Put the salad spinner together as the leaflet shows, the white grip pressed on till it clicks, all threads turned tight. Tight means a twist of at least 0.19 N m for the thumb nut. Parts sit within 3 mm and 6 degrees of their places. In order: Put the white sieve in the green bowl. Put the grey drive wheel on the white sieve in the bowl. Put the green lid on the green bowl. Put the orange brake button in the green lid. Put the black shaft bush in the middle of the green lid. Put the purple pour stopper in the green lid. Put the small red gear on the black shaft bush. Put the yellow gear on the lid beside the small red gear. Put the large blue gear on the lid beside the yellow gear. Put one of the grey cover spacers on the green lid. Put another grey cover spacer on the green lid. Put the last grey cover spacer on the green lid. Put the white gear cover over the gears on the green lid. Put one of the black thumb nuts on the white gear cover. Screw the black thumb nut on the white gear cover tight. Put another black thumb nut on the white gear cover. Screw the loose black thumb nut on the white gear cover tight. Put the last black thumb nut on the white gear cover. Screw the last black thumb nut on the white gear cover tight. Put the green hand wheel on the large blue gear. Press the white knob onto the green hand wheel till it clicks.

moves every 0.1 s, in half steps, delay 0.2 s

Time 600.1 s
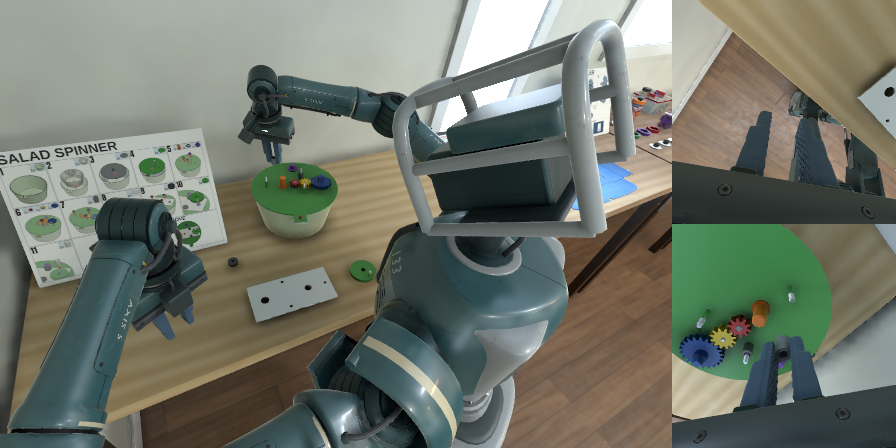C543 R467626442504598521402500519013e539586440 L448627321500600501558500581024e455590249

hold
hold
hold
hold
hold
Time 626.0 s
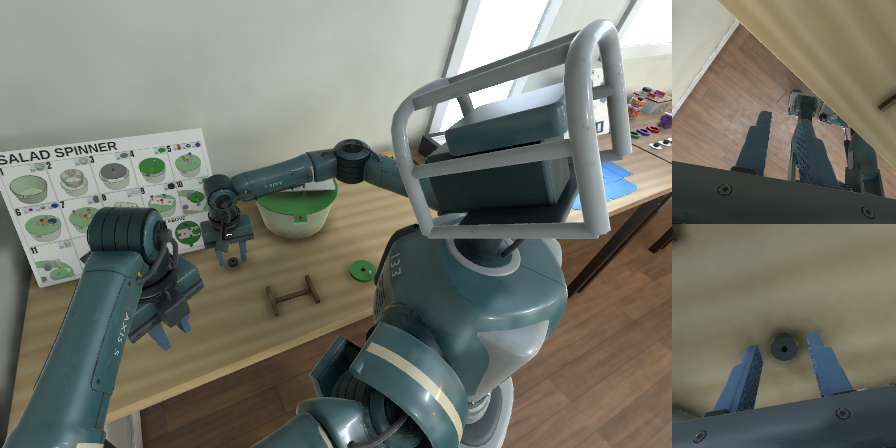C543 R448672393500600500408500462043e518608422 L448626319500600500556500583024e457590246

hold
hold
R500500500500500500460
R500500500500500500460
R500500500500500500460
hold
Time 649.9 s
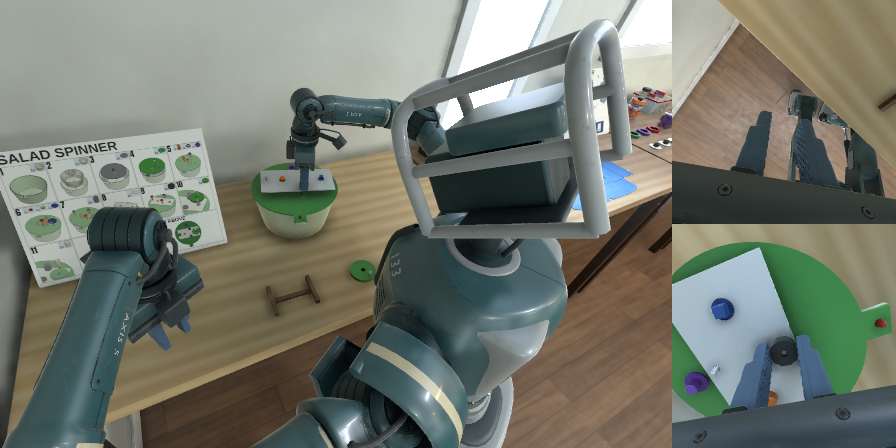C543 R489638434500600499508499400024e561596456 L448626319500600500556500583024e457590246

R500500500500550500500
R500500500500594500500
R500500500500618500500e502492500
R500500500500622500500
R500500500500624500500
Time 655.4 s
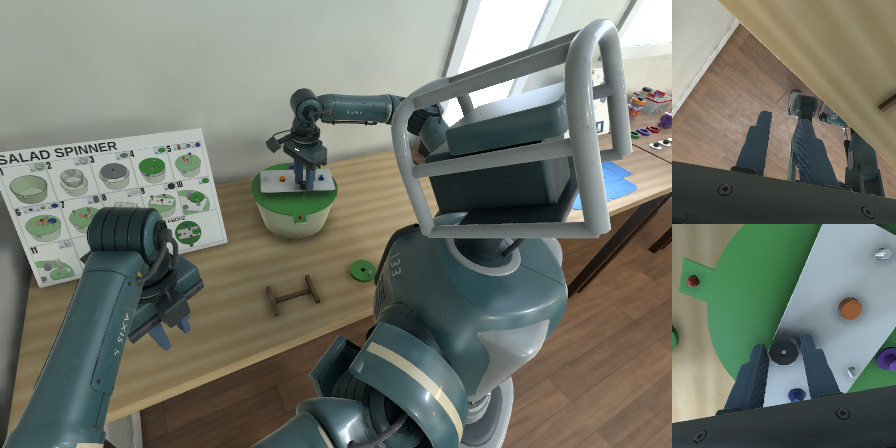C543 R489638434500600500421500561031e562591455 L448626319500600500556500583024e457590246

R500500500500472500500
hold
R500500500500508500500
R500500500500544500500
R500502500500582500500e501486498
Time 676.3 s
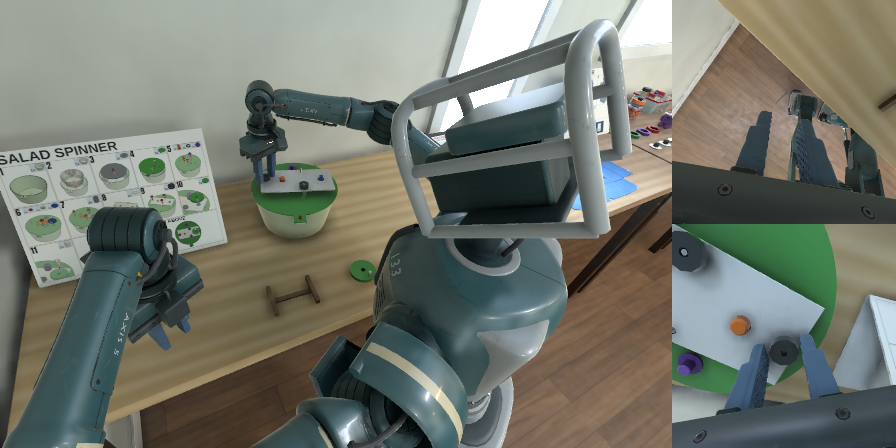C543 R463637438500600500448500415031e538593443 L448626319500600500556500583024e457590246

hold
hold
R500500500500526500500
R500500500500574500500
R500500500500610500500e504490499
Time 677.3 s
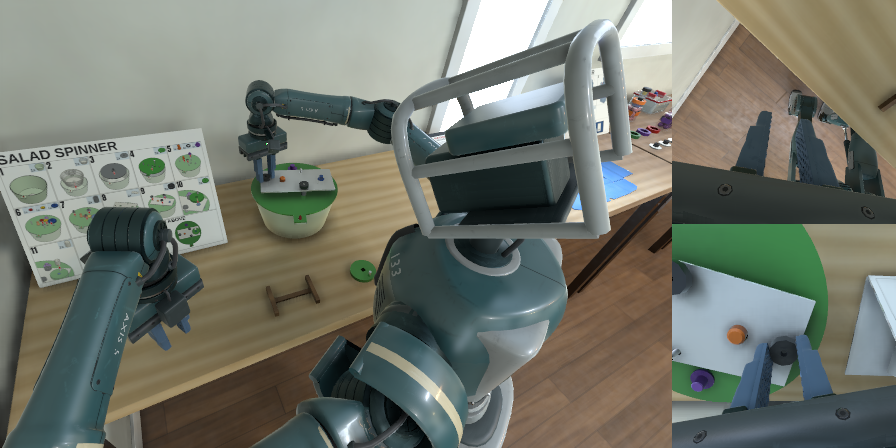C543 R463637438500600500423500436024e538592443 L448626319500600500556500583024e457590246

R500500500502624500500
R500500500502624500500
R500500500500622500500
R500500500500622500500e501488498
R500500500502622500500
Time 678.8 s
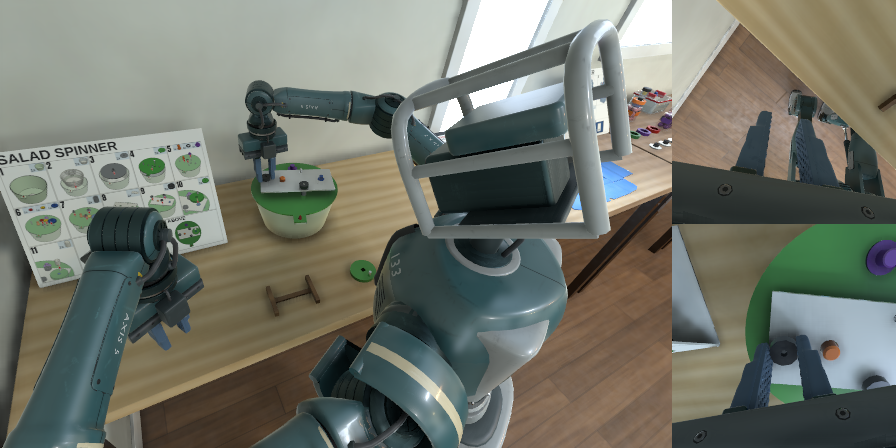C543 R463637438500600499592500539024e539587442 L448626319500600500556500583024e457590246

R500500500502624500500
R500500500500624500500
R500500500500624500500
R500500500500596500500
R500500500500550500500
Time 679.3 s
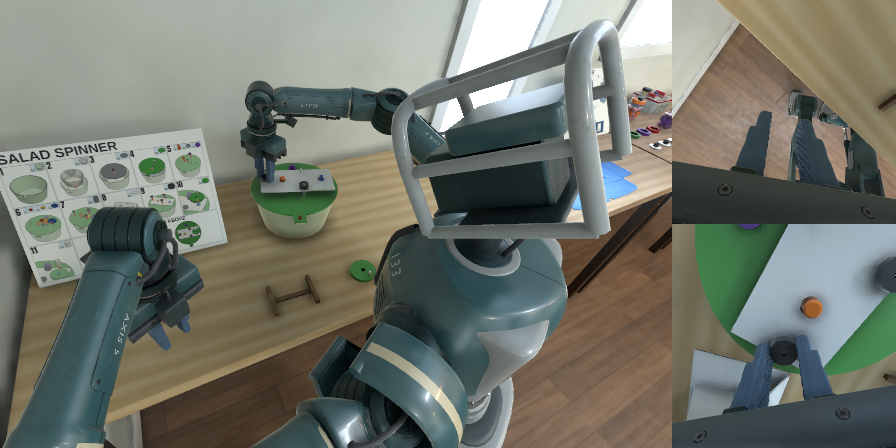C543 R463637438500600500576500435024e539585441 L448626319500600500556500583024e457590246

hold
hold
hold
R500500500500500500510
R500500500500500500507
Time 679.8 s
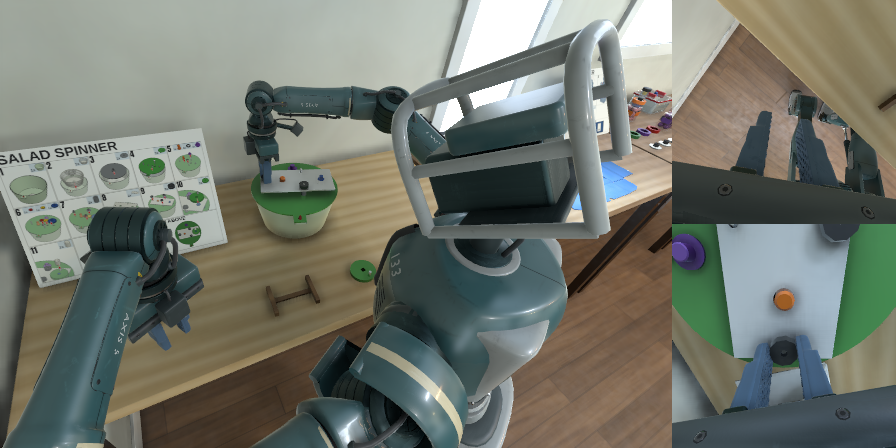C543 R463637438500600500541500409024e539584441 L448626319500600500556500583024e457590246

hold
hold
R500500500500474500500
R500500500500426500500
R500500500500390500500
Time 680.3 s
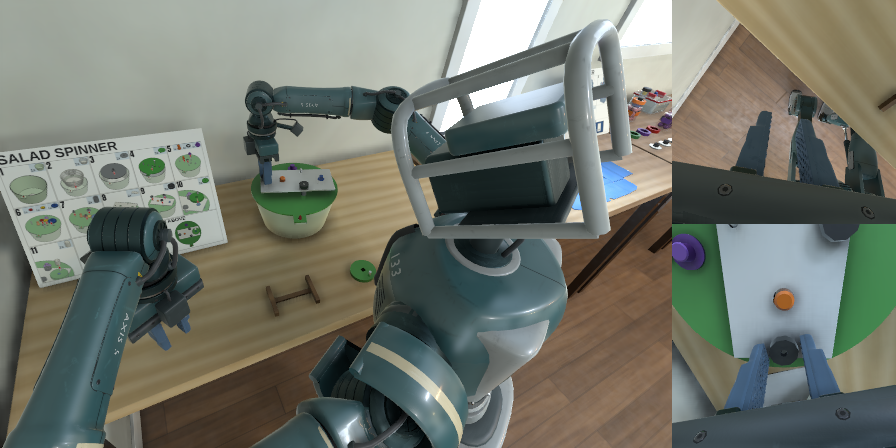C543 R463637438500600500541500409031e539584441 L448626319500600500556500583024e457590246

R500500500500380500500
R500500500500376500500e496504501
R500500500500376500500
R500500500500378500500
R500500500500376498500
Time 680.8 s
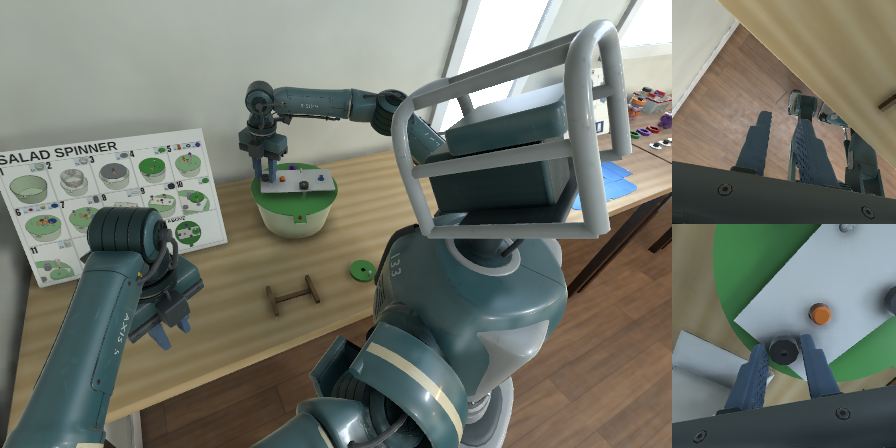C543 R463637438500600500597500475031e539586442 L448626319500600500556500583024e457590246

R500500500500376498500
R500500500500378500500
R500500500498378500500
R500500500500378500500
R500500500500376500500
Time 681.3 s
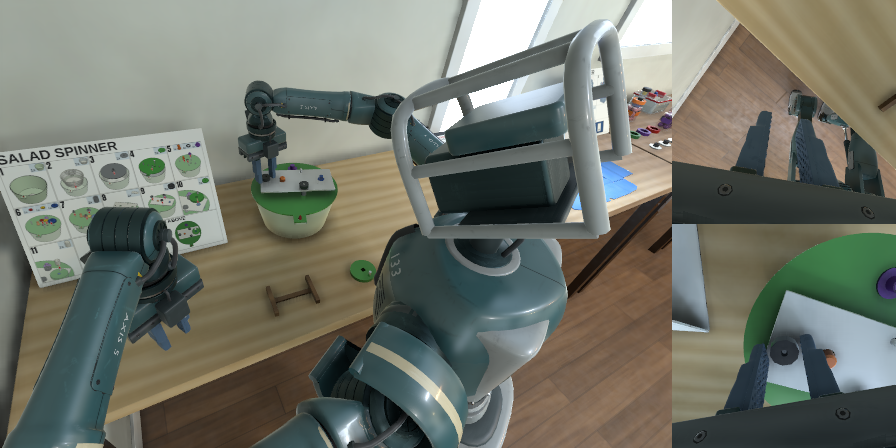C543 R463637438500600500566500575031e539588442 L448626319500600500556500583024e457590246

R500500500500376500500
R500500500500376500500
R500500500500376498500
R500500500500376498500
R500500500498378500500e500502502
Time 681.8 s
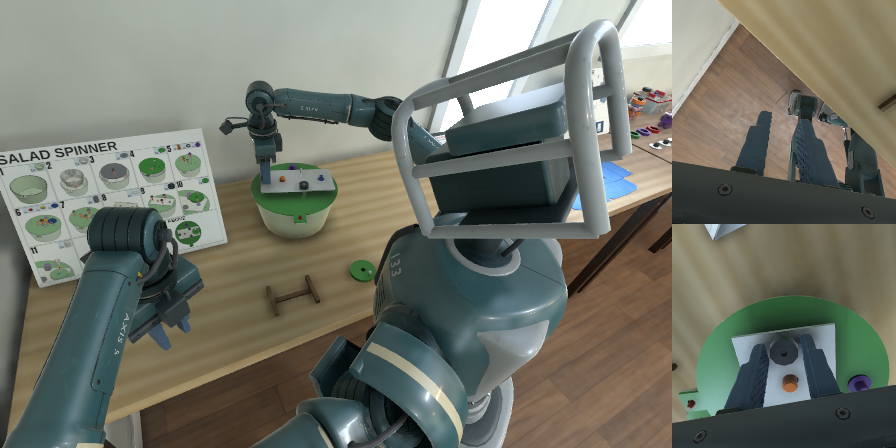C543 R463637438500600500473499596031e539590443 L448626319500600500556500583024e457590246

R500500500498378500500
R500500500500378500500
R500502500500376500500
R500500500500376498500
R500500500500378498500
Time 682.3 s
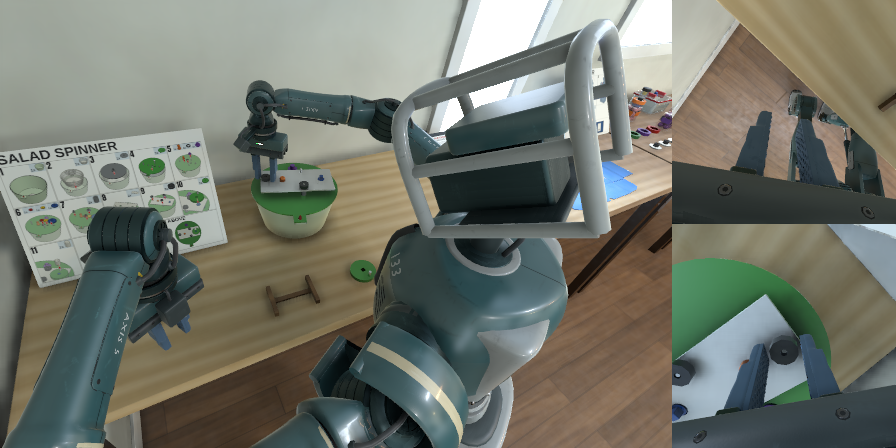C543 R463637438500600500400500508031e539591443 L448626319500600500556500583024e457590246

R500500500500376500500
R500500500500376500500
R500500500500376500500
R500500500500402498469
R500500500500450498500
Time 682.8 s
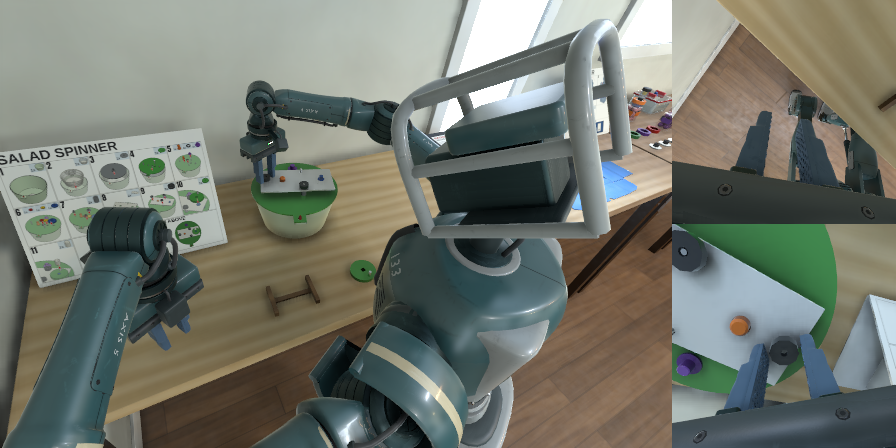C543 R463637438500600500448500414031e538593443 L448626319500600500556500583024e457590246

hold
hold
R500500500500526500500
R500500500500574500500e502492500
R500500500500610502500
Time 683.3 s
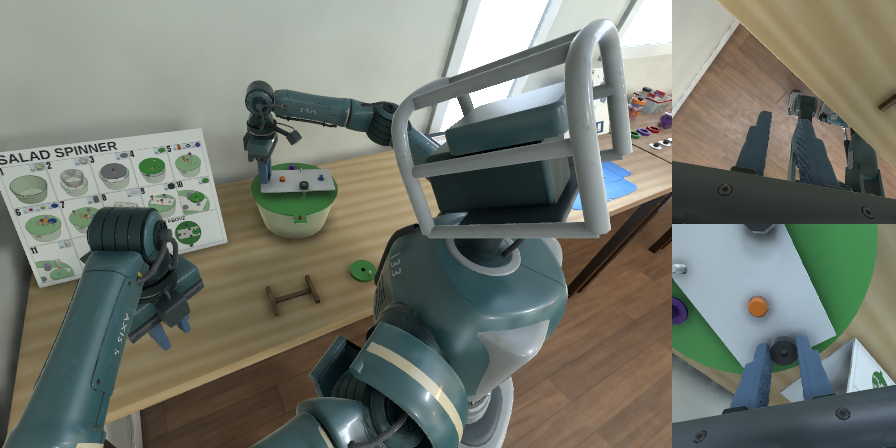C543 R463637438500600500490500400024e538594443 L448626319500600500556500583024e457590246

R500500500500622502500
R500500500500624500500
R500500500500624500500
R500500500502622500500
R500500500502622500500
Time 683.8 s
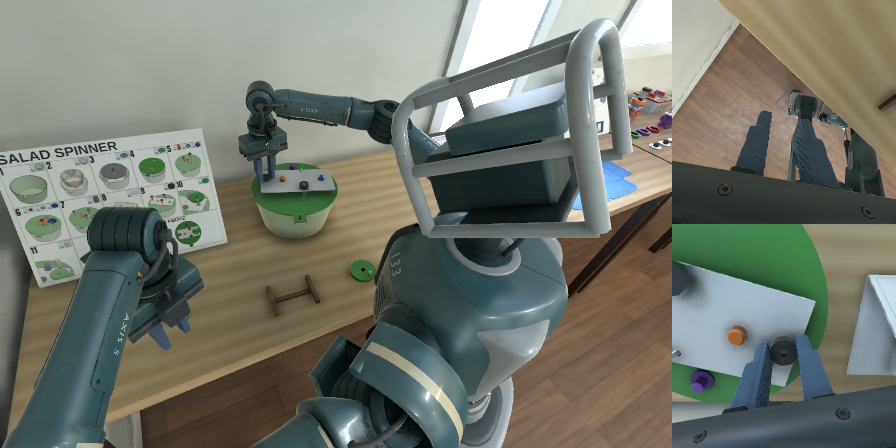C543 R463637438500600500423500436024e538592443 L448626319500600500556500583024e457590246

R500500500502622500500
R500500500502624500500e503488497
R500500500500624500500
R500500500500624500500
R500500500500622500500
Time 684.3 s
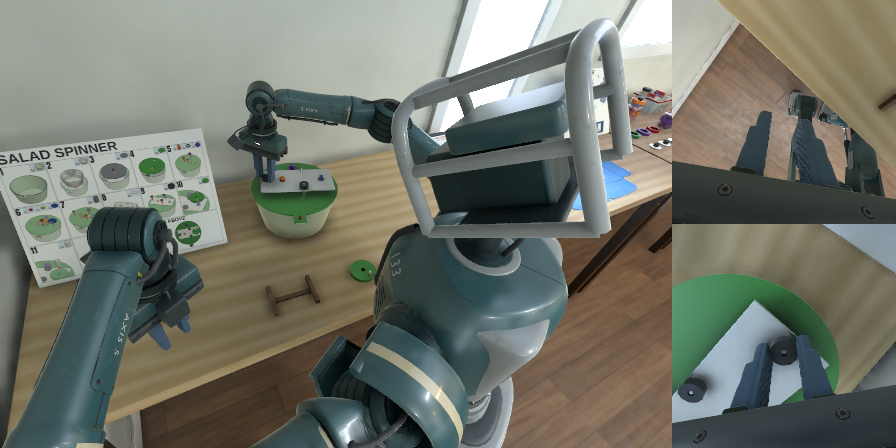C543 R463637438500600500413500550024e538591443 L448626319500600500556500583024e457590246

R500500500502622500500
R500500500502624500500
R500500500502624500500
R500500500502624501500
R500500500502622501500e501486498
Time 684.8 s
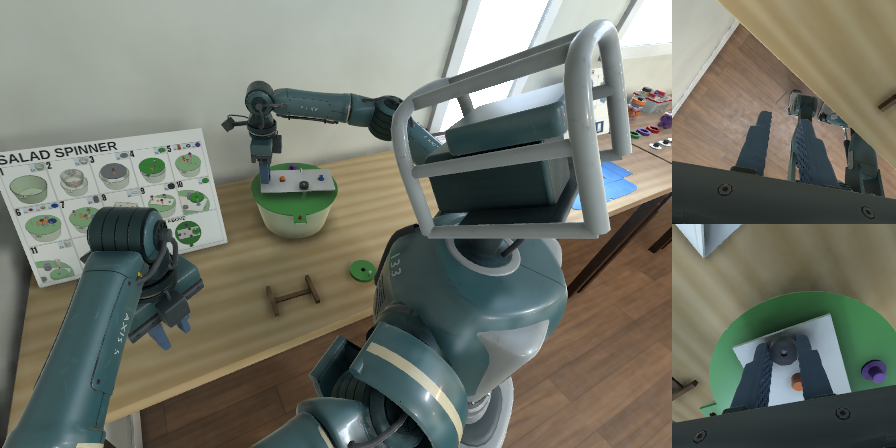C543 R463637438500600500506500600024e538589442 L448626319500600500556500583024e457590246

R500500500502622500500
R500500500502624500500
R500500500502624500500
R500500500502622500500
R500500500502624500500
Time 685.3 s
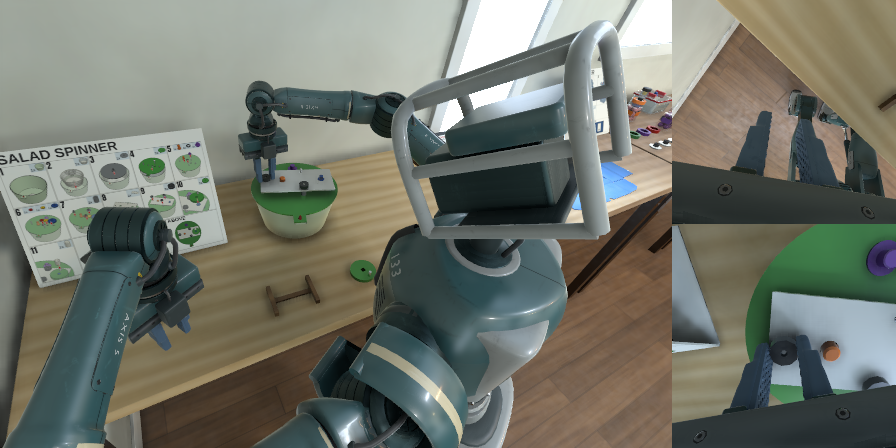C543 R463638438500600500592500539024e539587442 L448626319500600500556500583024e457590246

R500500500500622500500
R500500500500622500500
R500500500500624500500e499484494
R500500500500598500500
R500500500500550500500
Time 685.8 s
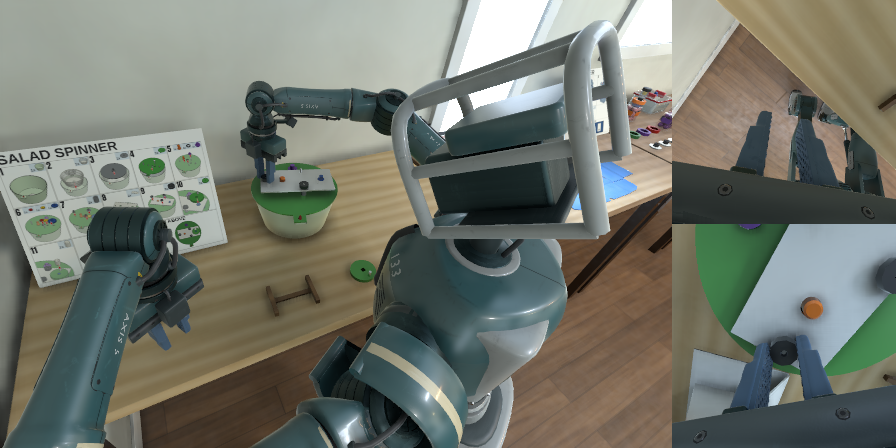C543 R463638438500600500577500436024e539585441 L448626319500600500556500583024e457590246

hold
hold
hold
R500500500500500500510
R500500500500500500507
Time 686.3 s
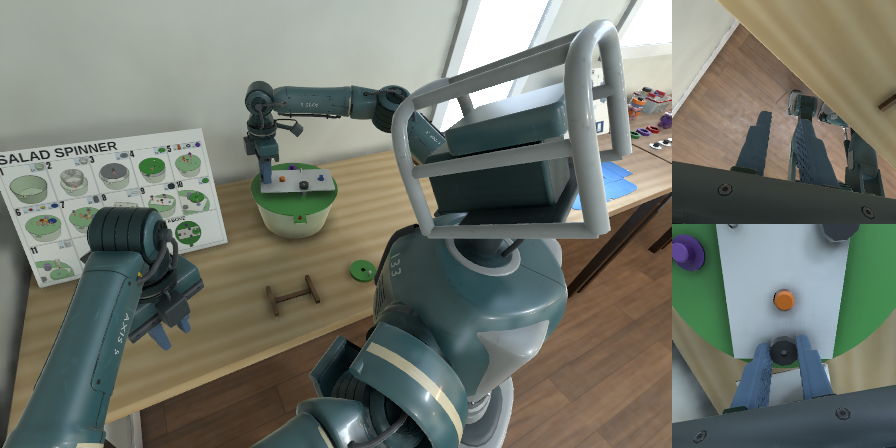C543 R463638438500600500541500409024e539583441 L448626319500600500556500583024e457590246

hold
hold
R500500500500472500500
R500500500500426500500
R500500500500392500500
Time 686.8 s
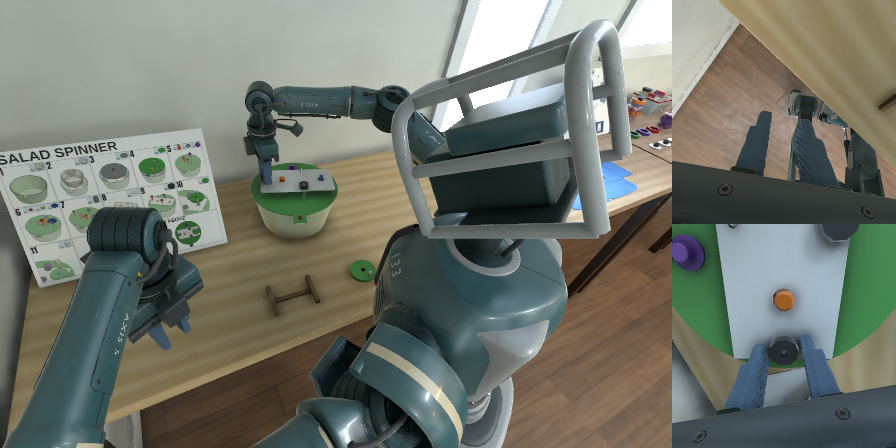C543 R463638438500600500542500409031e539583441 L448626319500600500556500583024e457590246

R500500500500380498500
R500500500500378498500
R500500500500376500500
R500500500498376500500
R500502500498376500500
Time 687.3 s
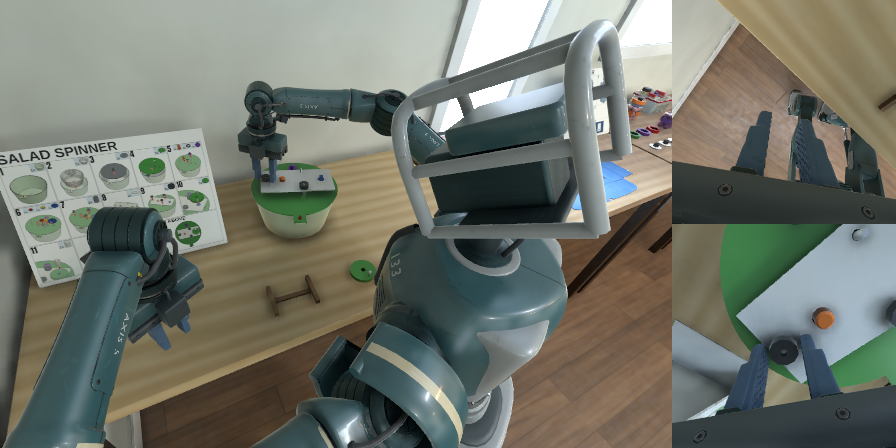C543 R463638438501600500597499474031e539586441 L448626319500600500556500583024e457590246

R500502500500378500500
R500500500500378500500
R500500500500376500500
R500500500500376500500
R500500500500378500500
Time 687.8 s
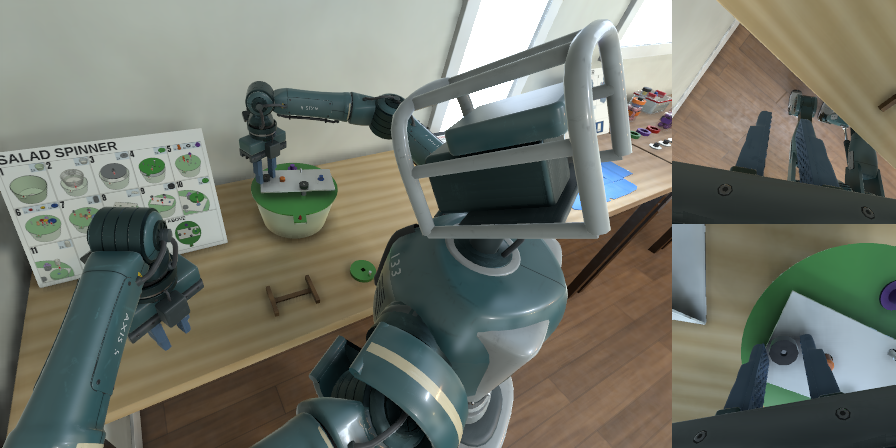C543 R463638438500600500557500582031e539588442 L448626319500600500556500583024e457590246

R500500500500378500500
R500500500500378498500e502502500
R500500500500376498500
R500498500500376500500
R500500500498378500500
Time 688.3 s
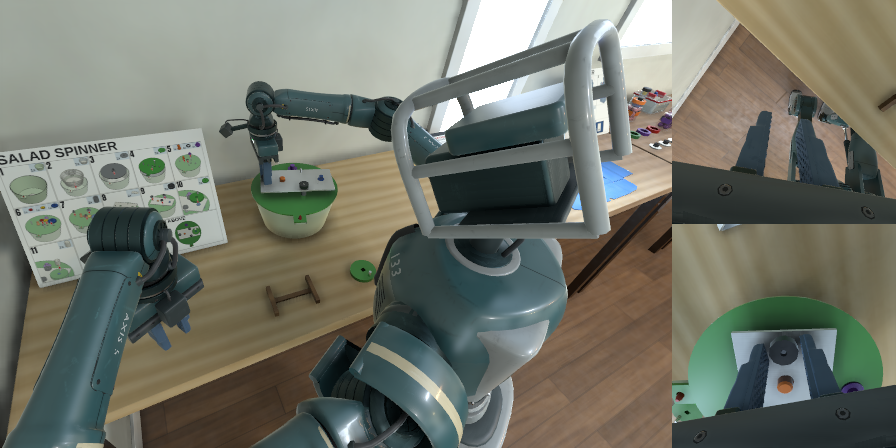C543 R463638438500600500452500588031e539590443 L448626319500600500556500583024e457590246

R500500500500376500500
R500502500500378500500
R500500500500376498500
R500500500500378498500
R500500500500378500500
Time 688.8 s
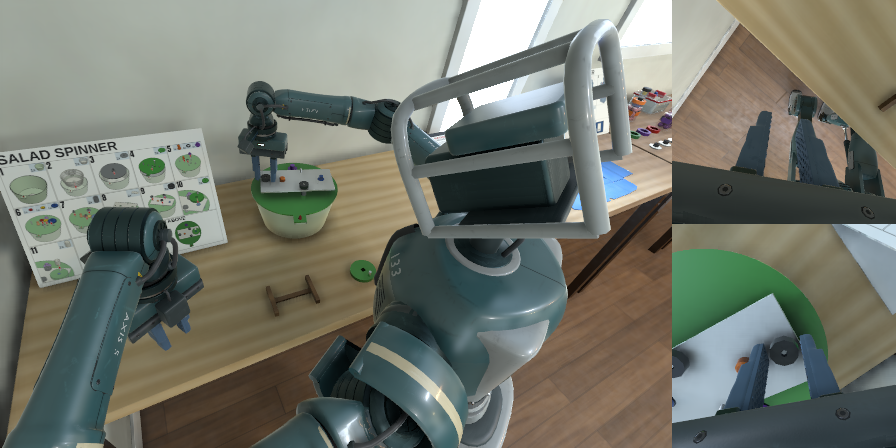C543 R463638438499600500400499496031e539592443 L448626319500600500556500583024e457590246

R500500500500378500500
R500500500500376498500
R500500500500376498500
R500500500500404500469
R500500500500450500500
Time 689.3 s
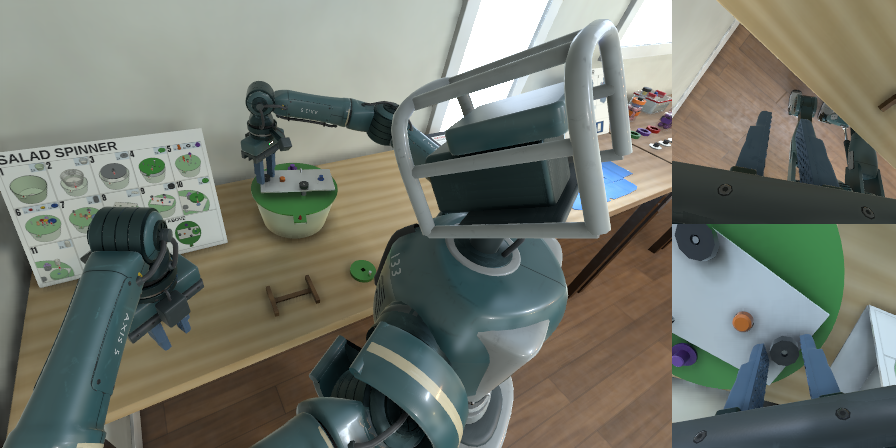C543 R463638438500600500449500414031e538593443 L448626319500600500556500583024e457590246

hold
hold
R500500500500526500500e502492500
R500500500500574500500
R500500500500610500500
